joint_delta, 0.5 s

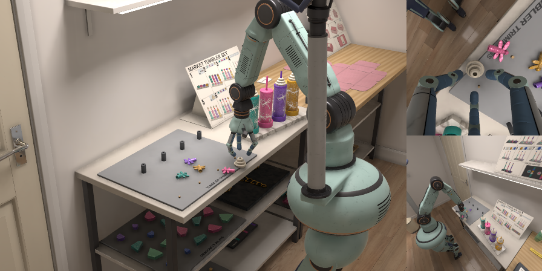R joints 11 31 127 3 17 -24, 369 -72 73, 0 0 -100, 98 19 0, 49, tips 0 -32 147, 28 16 147, -28 16 147. Torso joints 312. Base. Camera -618 1521 1057, 53 -72 -44, -81 -59 0

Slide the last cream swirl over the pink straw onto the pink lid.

R497526498505475494500t500500500i500500500m499501500
